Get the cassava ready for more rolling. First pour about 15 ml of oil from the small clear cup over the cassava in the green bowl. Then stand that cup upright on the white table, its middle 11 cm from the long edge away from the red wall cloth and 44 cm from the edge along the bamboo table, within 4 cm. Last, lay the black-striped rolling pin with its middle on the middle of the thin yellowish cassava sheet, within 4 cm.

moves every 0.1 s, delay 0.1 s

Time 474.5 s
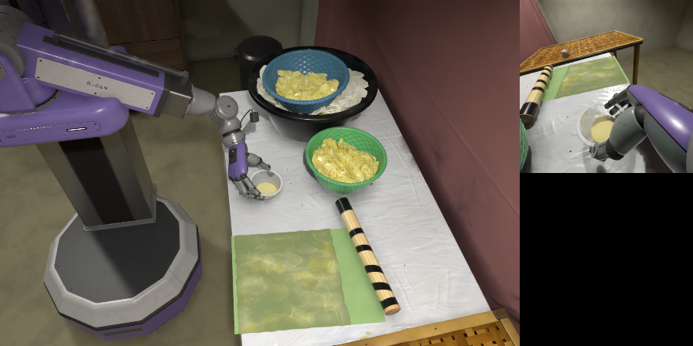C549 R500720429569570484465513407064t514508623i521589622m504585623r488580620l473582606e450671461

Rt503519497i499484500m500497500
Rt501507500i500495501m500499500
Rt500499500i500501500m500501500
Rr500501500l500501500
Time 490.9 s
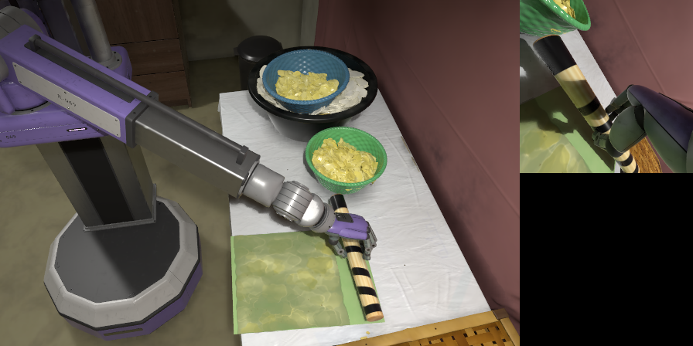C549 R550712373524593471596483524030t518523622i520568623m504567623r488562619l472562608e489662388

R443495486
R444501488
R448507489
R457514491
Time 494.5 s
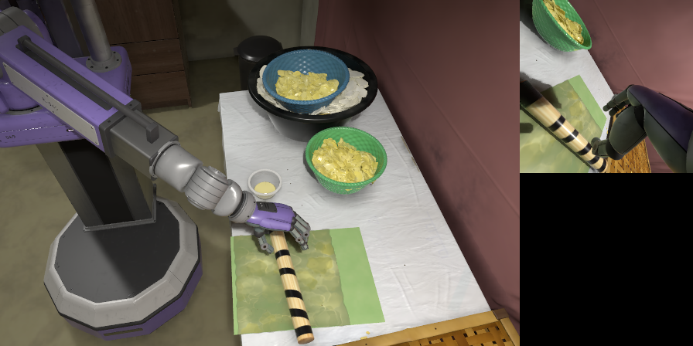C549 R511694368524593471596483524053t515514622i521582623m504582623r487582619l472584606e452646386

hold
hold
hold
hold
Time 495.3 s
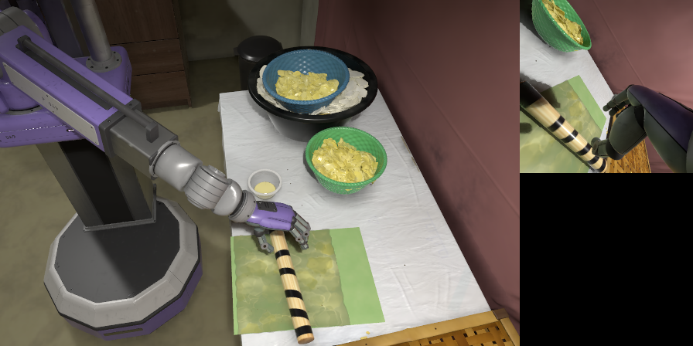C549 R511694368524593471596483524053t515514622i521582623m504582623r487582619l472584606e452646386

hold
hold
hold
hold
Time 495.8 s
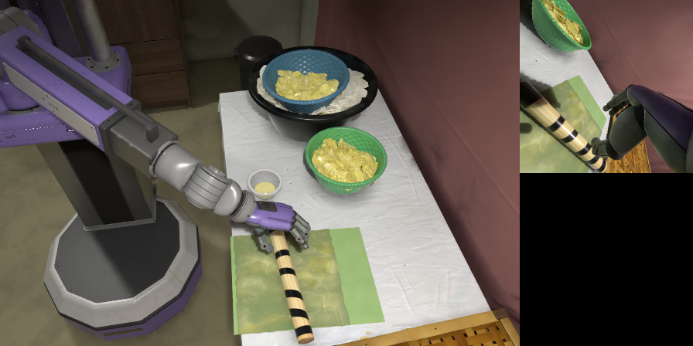C549 R511694368524593471596483524053t515514622i521582623m504582623r487582619l472584606e452646386

done
